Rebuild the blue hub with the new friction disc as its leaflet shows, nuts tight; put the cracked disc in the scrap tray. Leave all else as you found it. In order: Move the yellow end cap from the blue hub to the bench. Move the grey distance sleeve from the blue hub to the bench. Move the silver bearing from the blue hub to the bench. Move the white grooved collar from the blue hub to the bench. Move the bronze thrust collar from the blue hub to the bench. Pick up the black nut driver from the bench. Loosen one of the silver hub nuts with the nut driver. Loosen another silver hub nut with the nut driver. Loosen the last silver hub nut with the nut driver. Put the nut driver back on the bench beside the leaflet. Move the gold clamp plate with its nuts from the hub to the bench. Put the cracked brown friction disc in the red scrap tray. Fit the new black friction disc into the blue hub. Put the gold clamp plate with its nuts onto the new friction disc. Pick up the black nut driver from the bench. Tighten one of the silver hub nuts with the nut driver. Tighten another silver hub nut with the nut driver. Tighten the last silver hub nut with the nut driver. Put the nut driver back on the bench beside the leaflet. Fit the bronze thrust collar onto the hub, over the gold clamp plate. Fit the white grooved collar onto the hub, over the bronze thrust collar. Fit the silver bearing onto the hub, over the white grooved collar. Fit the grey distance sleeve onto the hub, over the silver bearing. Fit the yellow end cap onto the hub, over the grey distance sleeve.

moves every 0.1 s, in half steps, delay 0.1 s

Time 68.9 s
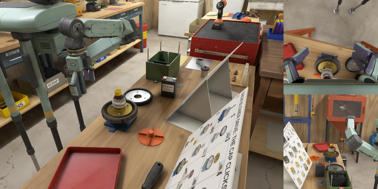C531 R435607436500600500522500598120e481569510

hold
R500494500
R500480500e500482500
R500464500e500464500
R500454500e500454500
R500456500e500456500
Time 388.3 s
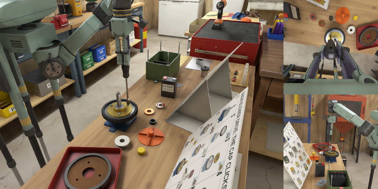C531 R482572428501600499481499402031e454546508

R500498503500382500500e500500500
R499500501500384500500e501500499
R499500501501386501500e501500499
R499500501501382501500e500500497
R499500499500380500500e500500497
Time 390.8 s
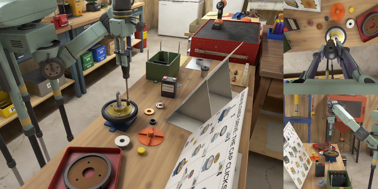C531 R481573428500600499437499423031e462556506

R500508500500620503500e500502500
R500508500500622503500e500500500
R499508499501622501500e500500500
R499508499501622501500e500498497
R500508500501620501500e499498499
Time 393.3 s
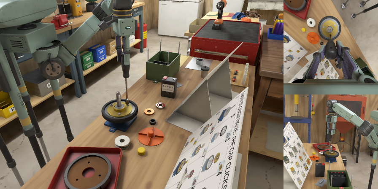C531 R481572428498600500448499586031e454546507

R500500500500384500500e499502501
R500498500500382500500e499500501
R501498501500384500500e499500504
R501500501501384501500e500500503
R500500500501382501500e500500500
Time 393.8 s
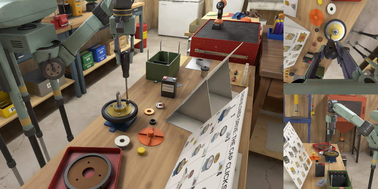C531 R481572428499600499400499493031e454546507

R500500500501384499500e499500501
R500500500501384499500e499500501
R500498500500384500500e499500501
R501498501500380500500e499500501
R500500503500384500500e500500503
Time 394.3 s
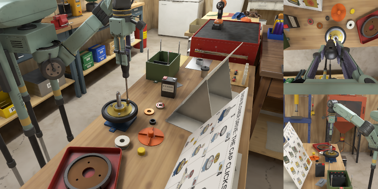C531 R481572428500600499460499408031e454546508

R499500501500384500500e501500501
R500500500500384500500e501500499
R499500499500382500500e500500497
R499500499501384501500e500500497
R499498501501384501500e501500496
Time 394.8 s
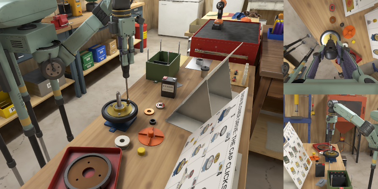C531 R481572428501600499555499417031e454546508

R500498500500384500500e501502499
R500500500500392500500e501502499
R500508500500434500500e504504501
R500514500500474500500e504506504
R500510500
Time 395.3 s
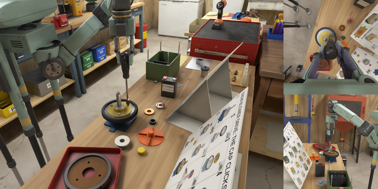C531 R481573428501600501600499497031e454546507

R500508500
R500508500
hold
R500508500501510501500
R501508499501550501500
R500508497501594501500
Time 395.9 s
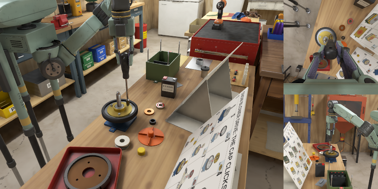C531 R481573428502600501600499491031e455547508

R500508500499616501500
R500508500499622501500e531546496
R500508500500620503500e517526496
R500508500501624501500e506510500
R500508500501622501500e503506503
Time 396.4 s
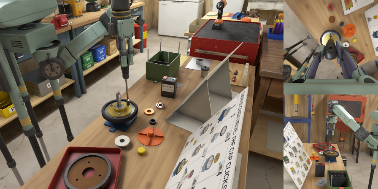C531 R481573428501600499540499408031e461556506

R501508501500620503500e503506503
R503508503500622503500e503506503
R503508503501622501500e500504503
R500508503500622500500e500502503
R500508500501624501500e500500500
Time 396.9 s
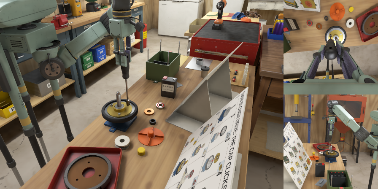C531 R481573429500600498436499424031e462556506

R501508499501622501500e500500497
R501508499501622501500e500500497
R501508499501622501500e501500499
R503508500501620501500e501500499
R503508500500622500500e500500500
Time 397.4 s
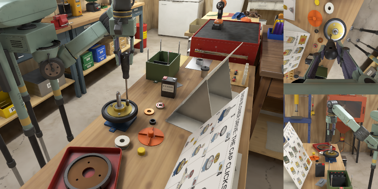C531 R481573428499600499403499524031e461556506

R503508500500622500500e499500501
R500508500500622500500e497496500
R500508500500620500500e499498501
R499508499500622500500e500500500
R500508497501620501500e503502497
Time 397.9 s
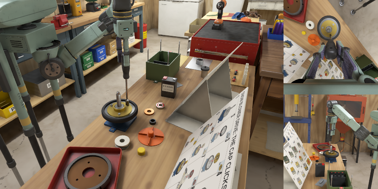C531 R481573428499600500480500598031e461555505

R501508496501622501500e503502497
R501508499501616501500e501502499
R503508500499594501500e500504503
R503508500499568501500e502506504
R501508501500556500500e502504504
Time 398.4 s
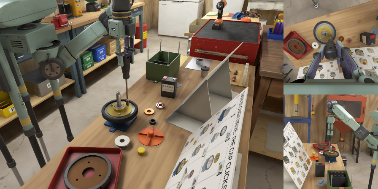C531 R481574428500600501570499571031e461554505

R501508501500552500500e502504504
R501508501500532500500e500504503
Re501504501
R501508499501504501500
hold
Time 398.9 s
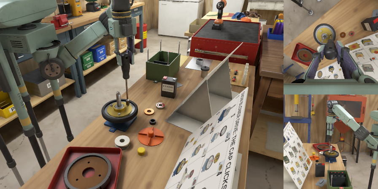C531 R481574428501600501588499548031e461555505

hold
R500500500
R500492500500492500500e489482501
R501490499500452500500e475464504
R500492500500408500500
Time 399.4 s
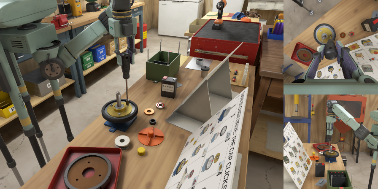C531 R481573428500600501584499554031e461554505

R500498500500388500500e481474507
R501500501500386500500e485482505
R504500501500384500500e489488503
R501498501501384499500e494494503
R500500503501386499500e497498503
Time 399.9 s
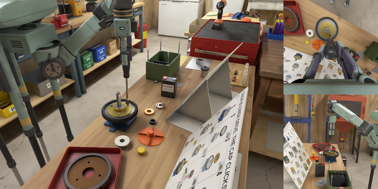C531 R482572428499600501496499600031e455546506

R500500503500382500500e499500504
R500500503500384500500e499502504
R499500501500386500500e499500504
R499500501500384500500e499500504
R499498501500382500500e499500504
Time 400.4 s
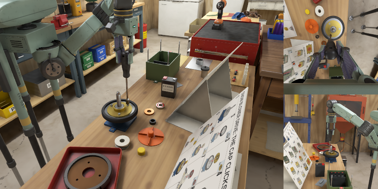C531 R482572429499600500410499543031e454546507

R499500501500382500500e497500503
R499500501500384500500e497500503
R497498500500384500500e499500501
R497498500500384500500e499500501
R497500500500384500500e500500500
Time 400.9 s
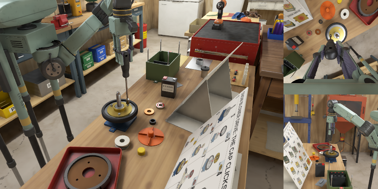C531 R481572429500600499421499439031e454546508

R499500499500384500500e500500500
R499500499501384501500e501500499
R499500499501384501500e503500497
R500500497500382500500e503500497
R500500497501384499500e501500496
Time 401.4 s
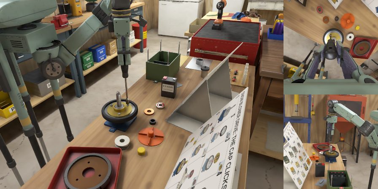C531 R481572429501600499518499402031e454546508

R499498499500384500500e501500496
R499498499500384500500e501500496
R501500499500384500500e503500494
R501502499501392501500e504500496
R501508499500432500500
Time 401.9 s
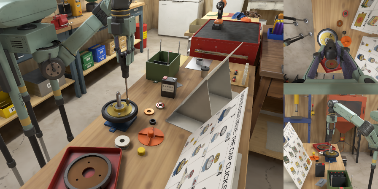C531 R481572428501600501595499469031e454546507

R500514500500476500500e504508504
R499510501
R500508500
hold
hold
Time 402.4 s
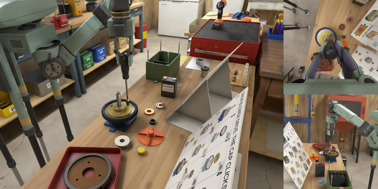C531 R481574428502600501599499489031e455547508

R500508500501550501500
R500508500501600501500
R500508503500620503500
R500508503500620503500e530544497
R499508501500622503500e517526499
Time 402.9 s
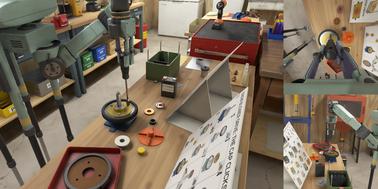C531 R481574428502600500570499429031e460553506

R500508500500620503500e507512501
R503508500501620501500e503508503
R504508501501622501500e501506501
R504508504499622501500e500506506
R503508506499622501500e499504507
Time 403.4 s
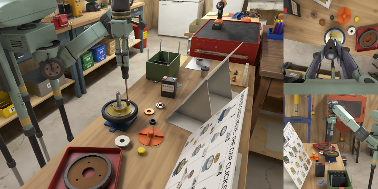C531 R481574428500600499466499406031e462556506

R500508503500620500500e500502503
R500508500501616499500e500500500
R500508500501596501500e501500499
R501508499501572501500e501500499
R501508499501558501500e501502499
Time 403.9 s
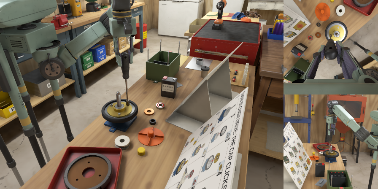C531 R481574429500600499403499475031e461556507

R501508499501554501500e503502497
R501508499501556501500e501502499
R503508497501556501500e501500496
R504508498501556501500e501502499
R504508498499556501500e500500500
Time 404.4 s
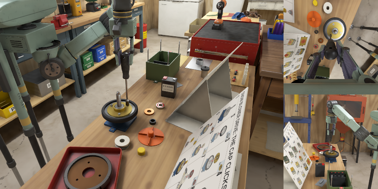C531 R481574428499600500403499524031e462556505

R504508498499556501500e500502503
R504508498499556499500e500504503
R503508500499556499500e502504504
R504508501499556499500e500504506
R503508500499554499500e499502504
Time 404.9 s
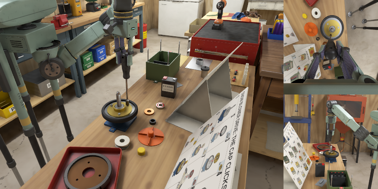C531 R482574428499600501427499568031e461555505

R503508500500554500500e499502504
R500508500500556500500e499502504
R500508500499556501500e499502504
R499508499499556501500e500502503
R499508499499554501500e503504500
